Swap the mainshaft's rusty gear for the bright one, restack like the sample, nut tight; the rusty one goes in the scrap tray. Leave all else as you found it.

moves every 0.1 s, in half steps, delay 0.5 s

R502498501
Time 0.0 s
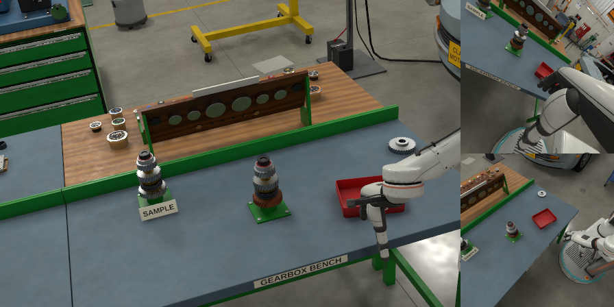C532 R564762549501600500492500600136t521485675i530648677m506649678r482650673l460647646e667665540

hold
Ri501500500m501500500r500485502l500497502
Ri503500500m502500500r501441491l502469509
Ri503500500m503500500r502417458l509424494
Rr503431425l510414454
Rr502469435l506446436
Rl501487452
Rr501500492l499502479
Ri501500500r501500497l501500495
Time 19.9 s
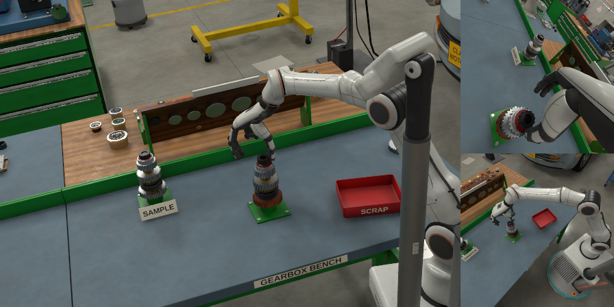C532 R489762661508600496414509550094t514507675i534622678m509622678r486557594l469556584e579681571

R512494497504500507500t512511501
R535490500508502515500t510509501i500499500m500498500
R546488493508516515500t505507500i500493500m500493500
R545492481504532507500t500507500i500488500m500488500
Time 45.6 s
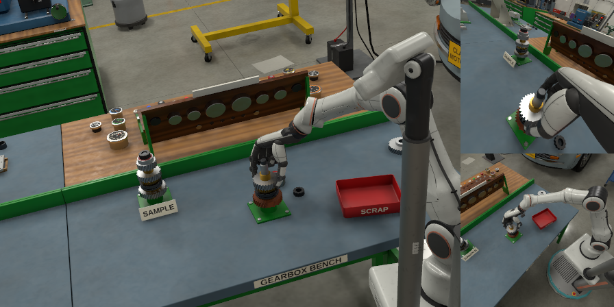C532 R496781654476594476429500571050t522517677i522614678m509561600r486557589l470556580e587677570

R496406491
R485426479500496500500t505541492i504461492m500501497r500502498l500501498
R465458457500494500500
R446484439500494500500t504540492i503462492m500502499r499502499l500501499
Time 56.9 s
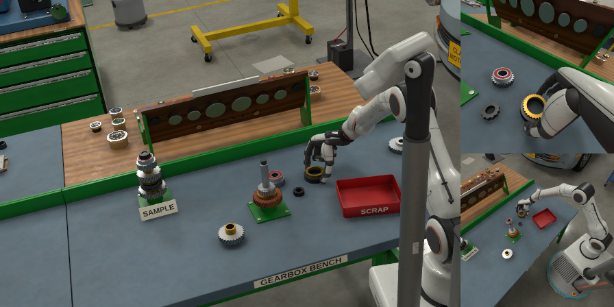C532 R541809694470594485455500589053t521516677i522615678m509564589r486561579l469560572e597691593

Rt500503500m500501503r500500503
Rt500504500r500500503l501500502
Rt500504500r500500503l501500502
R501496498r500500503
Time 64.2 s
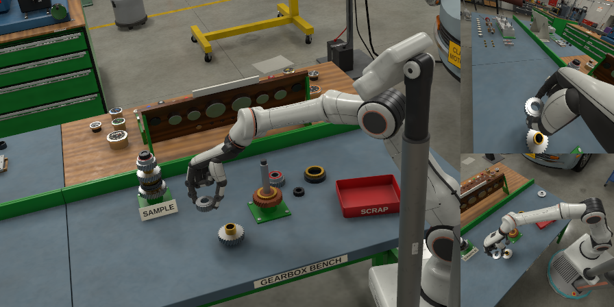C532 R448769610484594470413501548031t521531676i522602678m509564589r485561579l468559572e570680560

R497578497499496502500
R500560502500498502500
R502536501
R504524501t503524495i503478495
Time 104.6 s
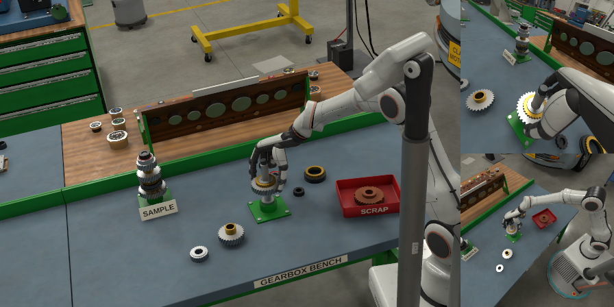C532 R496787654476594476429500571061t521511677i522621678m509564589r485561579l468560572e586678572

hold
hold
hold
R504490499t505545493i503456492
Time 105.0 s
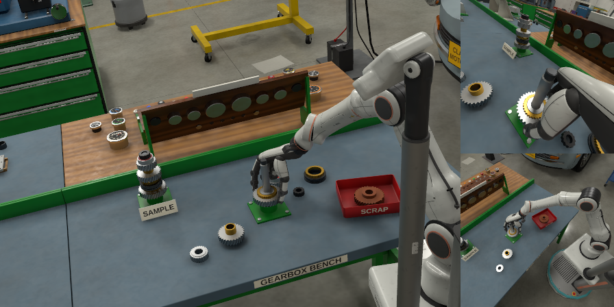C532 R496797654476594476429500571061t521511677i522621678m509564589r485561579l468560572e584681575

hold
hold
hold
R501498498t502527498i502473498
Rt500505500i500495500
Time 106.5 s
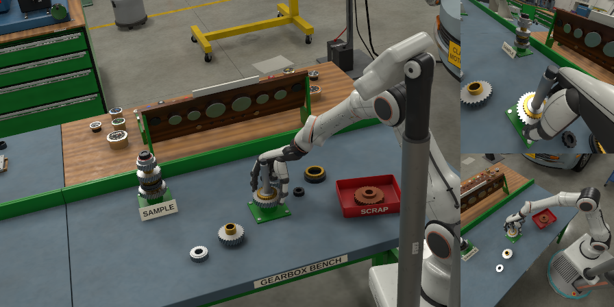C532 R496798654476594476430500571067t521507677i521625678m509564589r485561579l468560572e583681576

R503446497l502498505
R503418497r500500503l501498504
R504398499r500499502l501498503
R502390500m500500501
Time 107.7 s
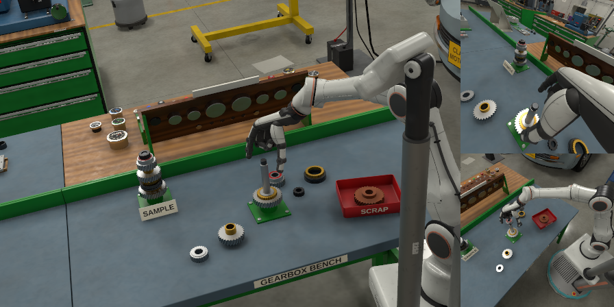C532 R496762654475594476430499571079t521499677i521634678m509562606r486557594l470555585e590674564

R423502430500488500500t500510500i500489500
R423508428500486502500t500510500i500496500
R423512428500486502500t500502500i500496500
R426518432499488502500t500502500i500497500
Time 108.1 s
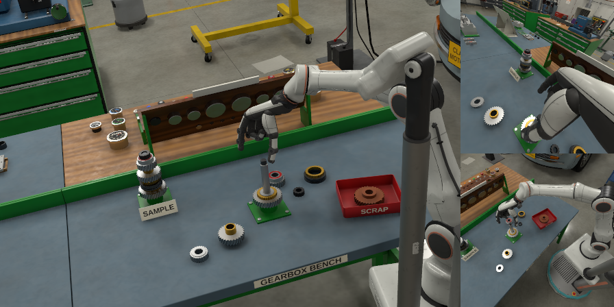C532 R489751647477594475427500568069t521504677i521628678m509562606r486557594l470555585e590672561

R426526432499488502500
R429532435500486502500t500512499i501488499m500500497r500501497l501501498
R434538440500486502500t500502500i500499500m499500500r500501500l501500500
R442546446499488502500m500500501r500500501
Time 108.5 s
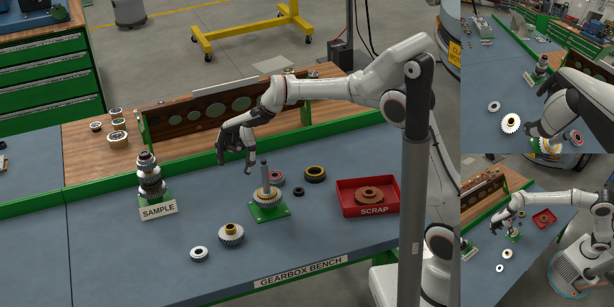C532 R471753632480594473421500561051t521517677i521617678m509562606r486557594l470555585e585673559

R447556451499490502500t500496500
R453562458500490502500
R460570464500490502500
R471576472499490502500
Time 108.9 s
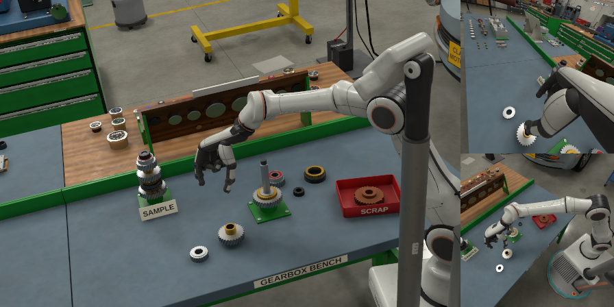C532 R455759618483594471415500552042t522522677i522608678m509562604r486557592l470556584e577676559

R478582479499492502500
R484588485500492502500
R492584492500494502500
R497568497500496502500
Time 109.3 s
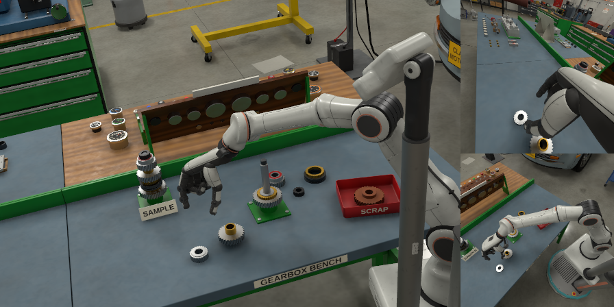C532 R443772607486594470410501544047t522519677i521613678m509562606r486557594l470555585e568681561

R502544500
R504520501500500502500
hold
hold
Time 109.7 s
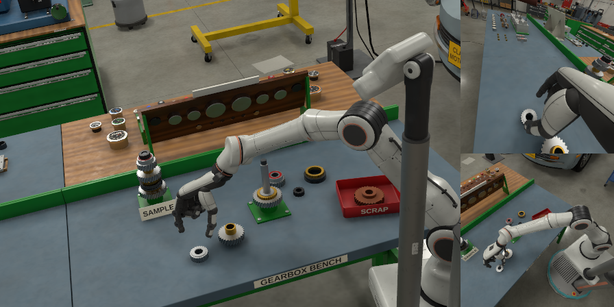C532 R438790603488594468407501538047t522519677i521613678m509562606r486557594l470555585e560688564

hold
R502498500
hold
R504498501
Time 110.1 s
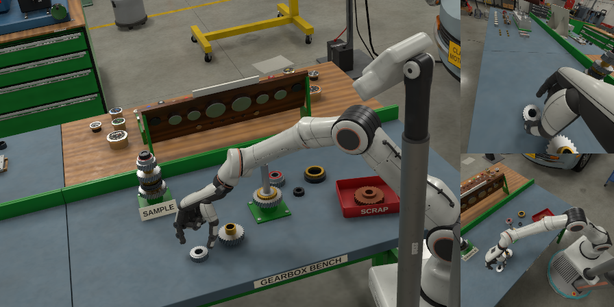C532 R438799603488594468407500536047t522519677i521613678m509562606r486557594l470555585e556692566

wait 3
R501512498
R503526497
R503538497
R501536498
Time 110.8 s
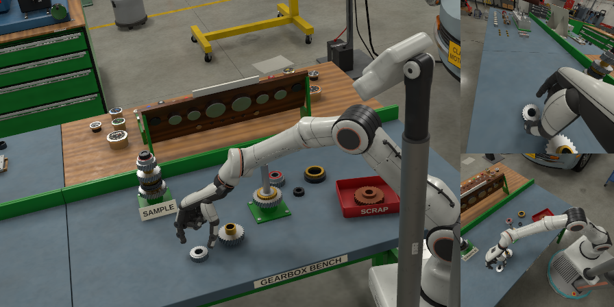C532 R438799603488594468407500537047t522519677i521613678m509562606r486557594l470555585e556692566

R501532498
R501522498
R502510500
hold
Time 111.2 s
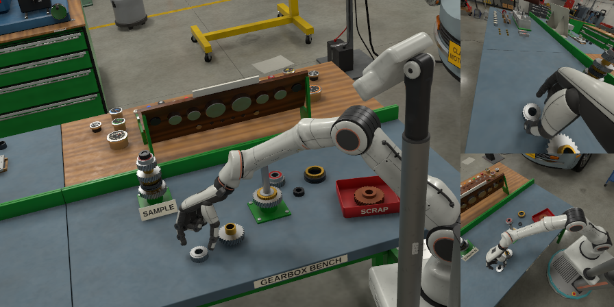C532 R439802603488594468407500537047t522519677i521613678m509562606r486557594l470555585e556693566

hold
Rt499505500i500497500
Rt499511500i500491500
Rt500514500i500488500
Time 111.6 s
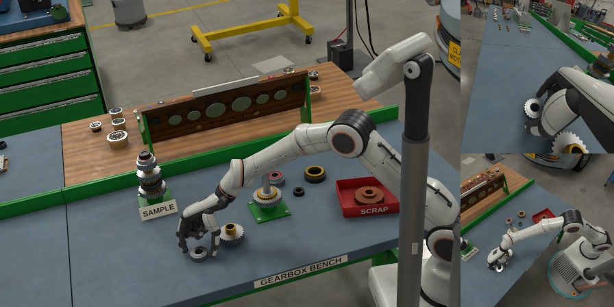C532 R438809603488594468407500537047t522519677i521613678m509562606r486557594l470555585e554695568

Rt500511500i500487500
Rt500501500i500498500m500500499
Rt501510497i502488497m500500497r500501497l500501498
Rt502523495i503477494m500499495r500500496l500500496
Rt503529493i504471492r500500496l501500496
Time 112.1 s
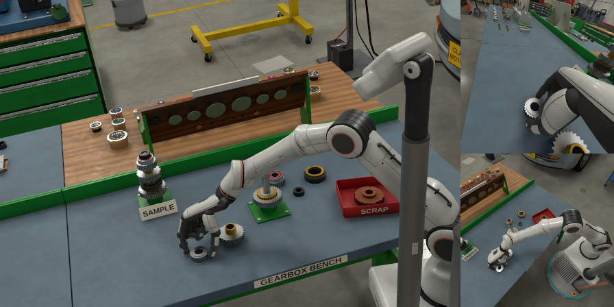C532 R438809603488594468407500537037t521527677i521607678m509562606r486557594l470555585e553696568

R504494499i503473493m500500495r500500496l501501496
R504480499t503532492i504469492m500500495r500500496l501501496
R502458500r500501496
R504428501500504502500m500500496r500501496l500501497
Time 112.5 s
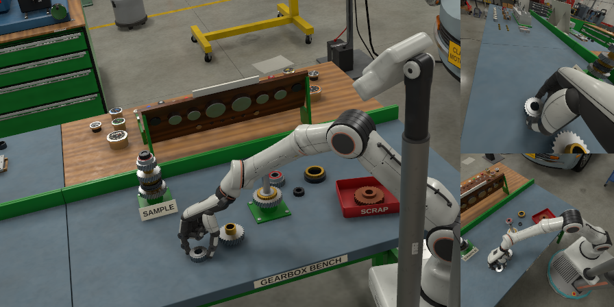C532 R438809603488594468407500537031t521530676i522602678m509562604r486557592l470556583e553696568

R512408505500508500500m500500496r500501496l500501497
R519400512500508500500
R525400517500508500500m500501496r499501496l500501497
R530408523500510500500
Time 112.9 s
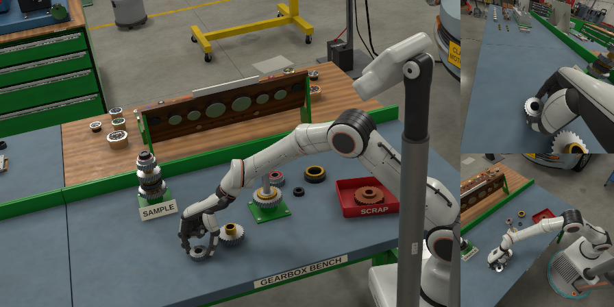C532 R439807603488594468407500537030t521531676i522601678m509561597r486557587l470557578e554695568

R536414530500510498500
R546424536500510498500m500502498r500502499l500501499
R551434539500510498500
R556440546500512500500
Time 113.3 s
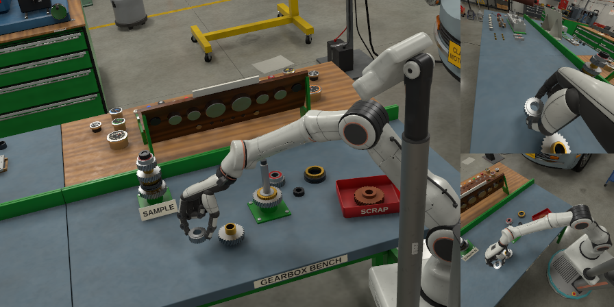C532 R441789605485594469409499542030t521531676i522601678m509561593r486558583l470558575e560687564

R562444553500512500500
R572450561500512498500
R577458563500514498500
R580464567500514498500
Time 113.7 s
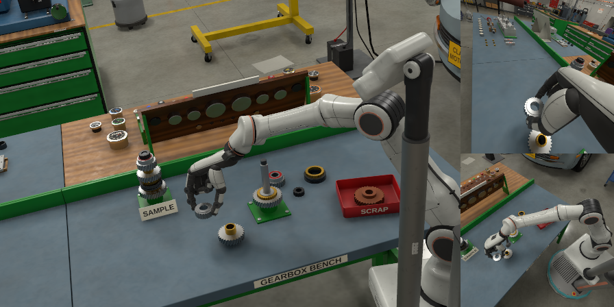C532 R449772612483594470413499549031t521531676i522601678m509564589r486559580l469559573e570680561

R583470568500514498500
R585478572500512498500
R583484570500512500500
R584488572502510500500
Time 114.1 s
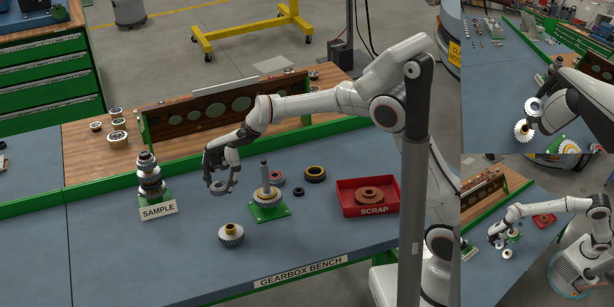C532 R462761624480594472418499557031t521531676i522601678m509564589r486560580l469560572e579675559

R581490569501510498500
R565494554
R546496536500504498500
R525498517
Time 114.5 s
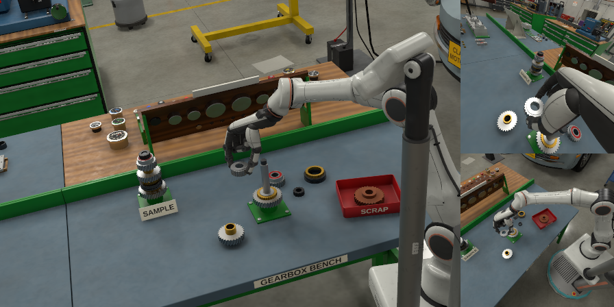C532 R480756639477594474424500566031t521531676i522601678m509564589r486560580l469560572e586673560

hold
R501496498
hold
R501498498
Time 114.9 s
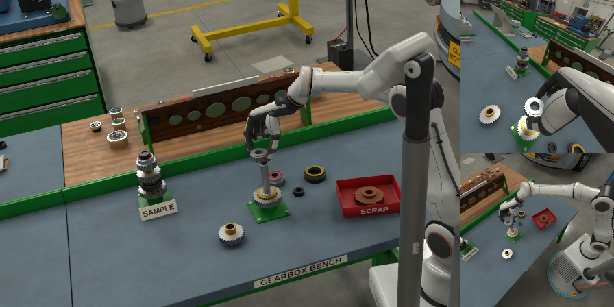C532 R495755653475594475429500570031t521531676i522601678m509564589r486560580l469560572e590673562

R503506497
R503516497
R503520497
R501522498
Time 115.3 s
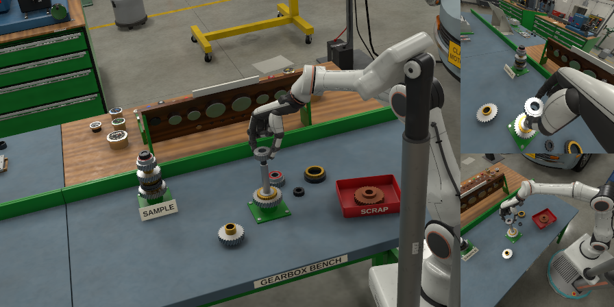C532 R496755654476594476429500571031t521531676i522601678m509564589r486560580l469560572e591673563

R501520498t504532492r499501499
R501522498
R503530497
R503540497
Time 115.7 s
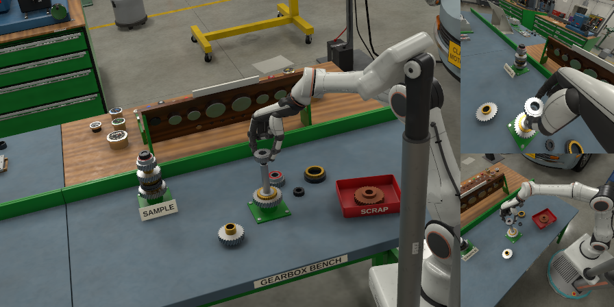C532 R496758654476594476429500571031t521531676i522601678m509564589r486560580l469560572e591673563

R502556500
R502568500
R502572500
R503568497
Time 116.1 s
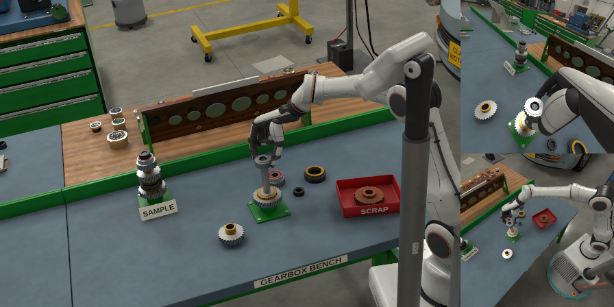C532 R496763654476594476429500571031t522531676i522601678m509564589r485561579l469560572e590674565

R501556498
R501536498
R501520498
R501516498
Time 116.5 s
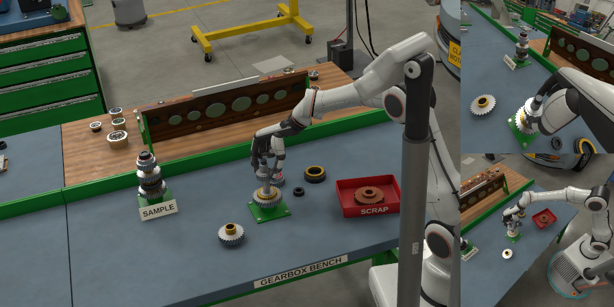C532 R496777654476594475429500570031t522531677i522601678m509564589r485561579l469560572e588676568

hold
R502500500
hold
hold
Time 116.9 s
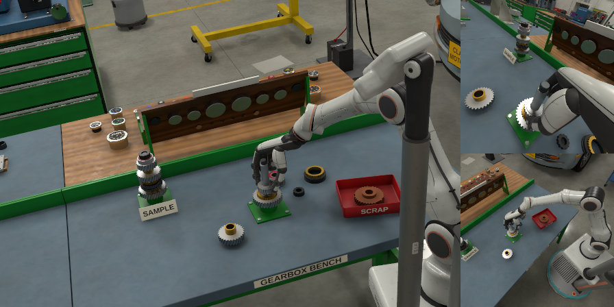C532 R496788654476594475429500570031t522531677i522601678m509564589r485561579l469560572e586679572

R502496500
hold
hold
hold
R501498498t503527493i503475493
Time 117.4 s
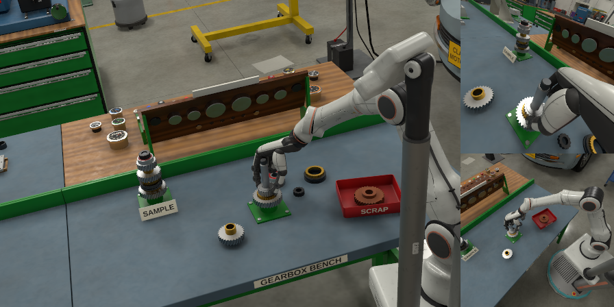C532 R496790654476594476429500571031t522530677i522601678m509564589r485561579l469560572e585679573

Rt501512498i501489498
Rt500499500i500501500
Rt500499500
Rt500499500i500502500
Rt500499500i500502500r501500500l499500500
Rt500496500i500504500m500500501r501500501l499500501
Rt500490500i500509500m500499507r501496504l499500504
Rm500499508r500497509l501497507
Rt500495500m500500508r499499506l502496508
Rm500500508r499500504l502498506
Rm500499507r500500503l501500502
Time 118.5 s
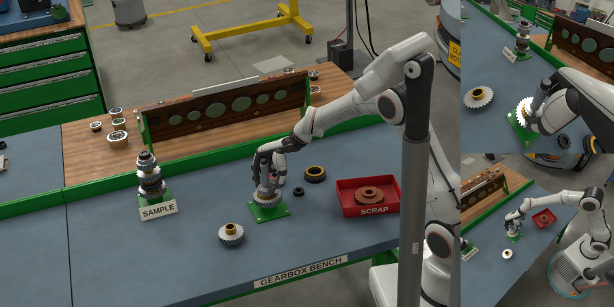C532 R496790654476594476429500571036t522527677i522604678m509564589r486561579l468560572e585679573

Rt499501500m500498506l501500503
R503482497r500500503
R503460497r500500503
R501430498r500500503
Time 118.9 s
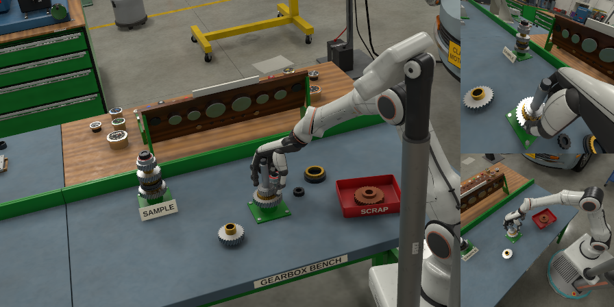C532 R496790654476594476429500571049t522518677i522613678m509564598r486558587l469556580e585679573

R501408498
R501392498l500499501
R504390499500500500500r500500501
R504400501
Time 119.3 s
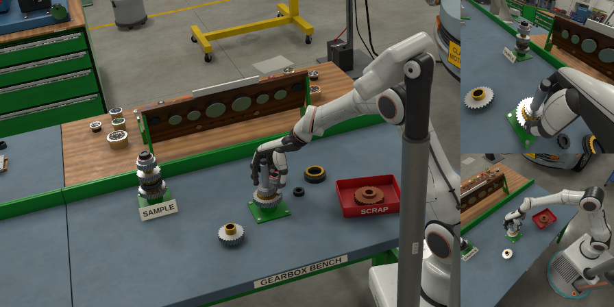C532 R496788654476594476429500571047t521519677i522613678m509561605r486557591l470556584e585679572

R509414504t500499500i499502500
R525440519498502500500t500493500i499508500
R547462540500506500500t501489500i500511500
R565486556500508500500t500491500
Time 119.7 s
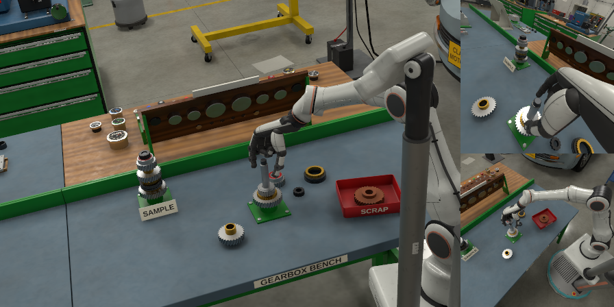C532 R496768654476594476429500571047t521519677i522613678m509561605r486557593l469555585e589675566

R576498566498510500500t500495500
R579510569498510500500
R579518569500512500500
R577526563502512500500
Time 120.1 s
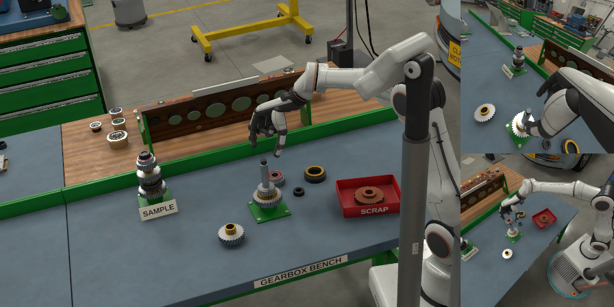C532 R500752657475594476430500572053t521515677i521618678m509561605r486557594l469555585e592673563

R572534559502512500500
R565544554502512500500
R557554550500512500500
R549560542500512500500
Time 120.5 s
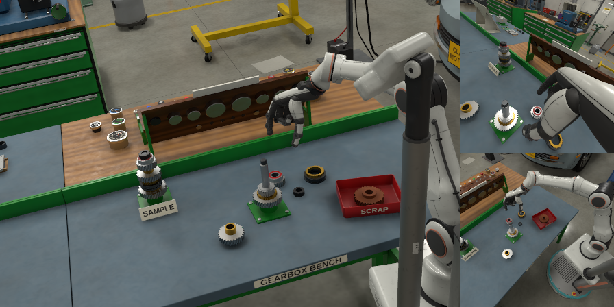C532 R515753672473594478436500577063t521508677i522624678m509561605r486557594l469555585e595674568

R543566535502510500500
R535576526502510500500
R530590523502512500500
R520594516502510500500
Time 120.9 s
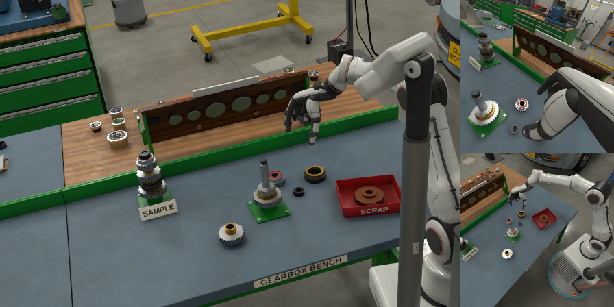C532 R530761684471594480443500582063t521508677i522624678m509561605r486557594l469555585e598677575

R515596509502510500500
R507580502
R504556499502504500500
R501530498
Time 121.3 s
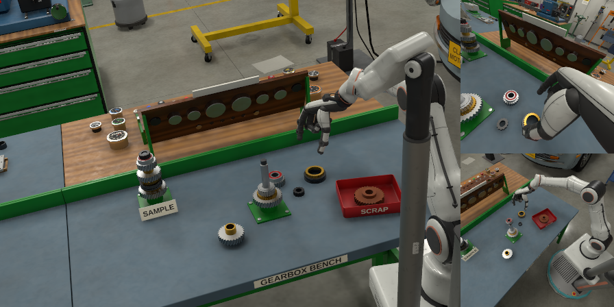C532 R538777692470594482449500586063t521508677i522624678m509561605r486557594l469555585e599681582

hold
hold
hold
hold
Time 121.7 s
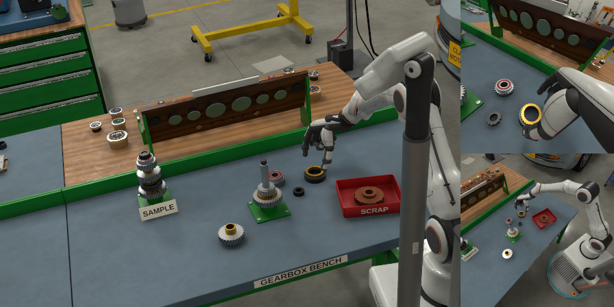C532 R541796695469594484454500589063t521508677i522624678m509561605r486557594l469555585e598687589

hold
R501512498
R501526498
R501536498
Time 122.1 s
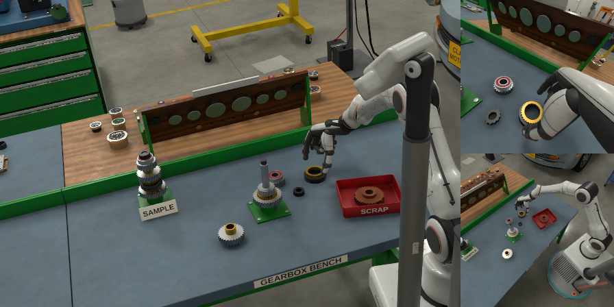C532 R541799695469594485455500589063t521508677i522624678m509561605r486557594l469555585e598688590

R501536498
R501532498
R501520498
R501510498500502500500
hold
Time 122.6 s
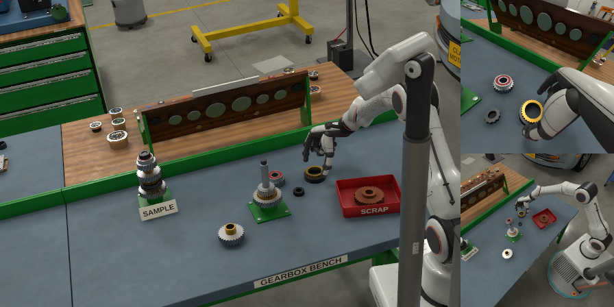C532 R541802695469594485455500589063t521508677i522624678m509561605r486557594l469555585e598689591

hold
Rt500503500i500497500
Rt500508500i500492500
Rt500512500i500488500
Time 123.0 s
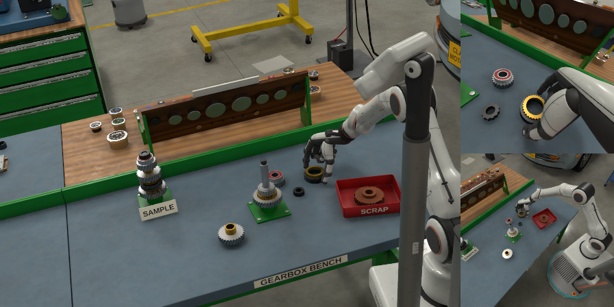C532 R541808695469594485455500589063t521508677i522624678m509561605r486557594l469555585e597691593

Rt500511500i500488500
Rt500510500i500490500
Rt500505500i500495500m500500499r500500499l501501499
Rt501515498i501485498m500500496r500500496l501501496
Rt502526496i503475496m500499495
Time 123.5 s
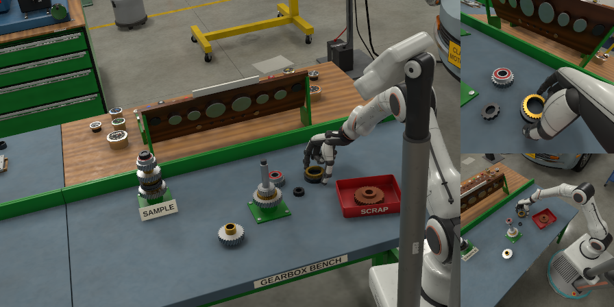C532 R541809694469594485455500590059t521511677i522621678m509561605r486557594l469555585e597691593

R502496500t502526496i503474496m500500495r500500496l501501496
R502480500t502530496i503471495m500500495r500500496l501501496
R501460498500498500500m500500495r500500496
R499428496500496500500m500500496r500501496l500501497
R497404495500494500500m500500496r500501496l500501497
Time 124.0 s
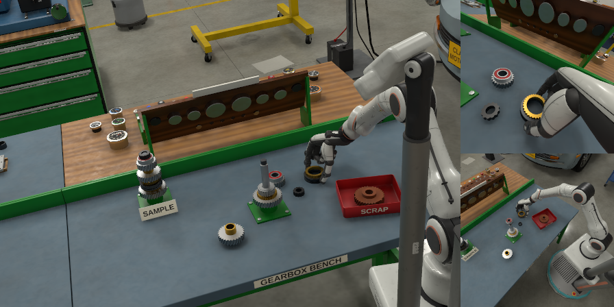C532 R541809694469594485455500590048t521518677i521613678m509562604r486557592l470556583e597691593

R492392492500492500500m500500496r499501496l500501497
R486392485500490500500
R481396480500490500500t503529495m500501497r499501497l500501497
R475402473500490500500
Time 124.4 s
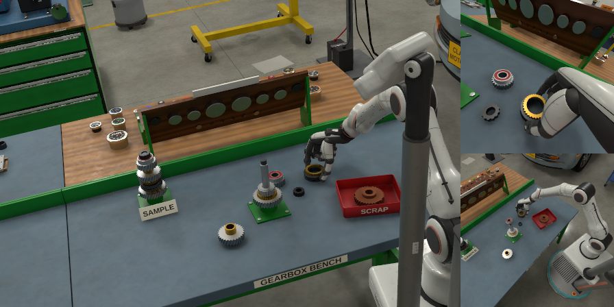C532 R541806694469594484455500589047t521519677i522612678m509561597r486557587l470557578e597690592

R467408467498488500500
R460418462498488500500m500502498r500502499
R455430458498488500500
R447434451500488500500
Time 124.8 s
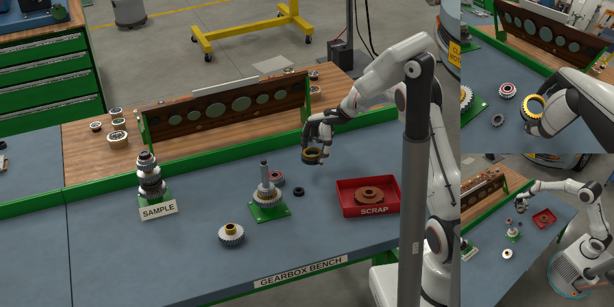C532 R539785693470594483450500587047t521519677i522612678m509561592r486558582l470558575e599683585

R441444444500488500500
R436454439499490502500
R432464434499490502500
R430472433498490500500
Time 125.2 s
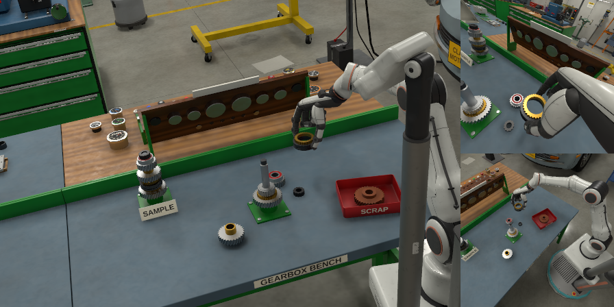C532 R532767686472594481444500583047t521519677i522612678m509563590r486559580l469559573e598679577

R427480429498490500500
R428490431500490500500
R441508442500492502500
R457526457499494502500
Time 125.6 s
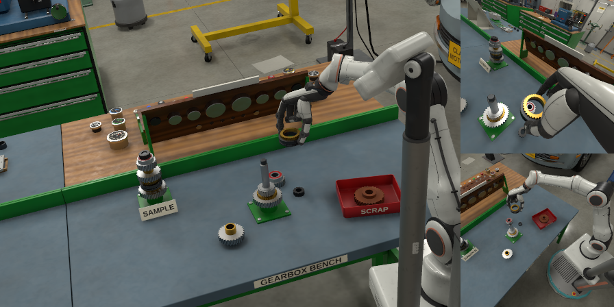C532 R519755675474594479437500578048t521519677i522612678m509564589r486560580l469559572e596675570

R478556477499496502500
R494580491
R503596497
R504592499
